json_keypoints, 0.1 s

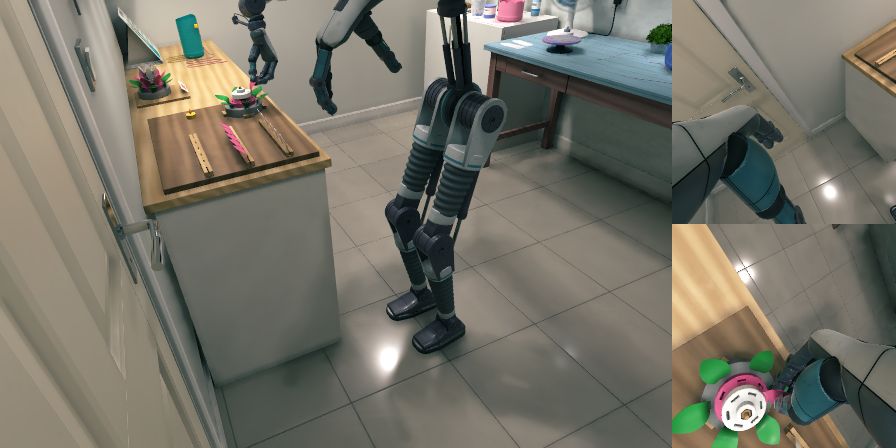R 392 -573 929, 57 42 -71, -75 -8 -65, 0, tips 21 49 153, 34 67 154, 9 66 154. L 419 350 1148, -30 0 -96, -96 0 30, 119, tips 22 14 152, 30 -130 154, 6 -130 154. Base. Camera 780 1089 1398, -30 -77 -56, -91 41 -7
{"right": {"points": [323.5, -623.6, 1013.5, 399.1, -572.4, 935.0, 384.0, -574.1, 922.0], "thumb": [21.5, 48.7, 152.6], "index": [33.6, 67.3, 153.9], "middle": [9.2, 66.4, 153.9]}, "left": {"points": [454.7, 350.7, 1262.1, 352.8, 350.7, 1168.1, 485.5, 350.3, 1126.9], "thumb": [21.5, 13.6, 151.9], "index": [29.9, -129.6, 153.6], "middle": [5.8, -130.1, 154.5]}, "base": [0.0, 0.0, 0.000]}

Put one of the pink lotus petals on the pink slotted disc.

{"right": {"points": [322.4, -624.5, 1006.6, 398.2, -573.5, 928.1, 382.9, -575.1, 914.9], "thumb": [22.4, 53.4, 151.7], "index": [32.7, 65.4, 153.6], "middle": [8.8, 63.6, 153.1]}, "left": {"points": [454.0, 350.7, 1262.4, 352.2, 350.6, 1168.3, 485.0, 350.2, 1127.2]}, "base": [0.0, -0.1, 0.000]}
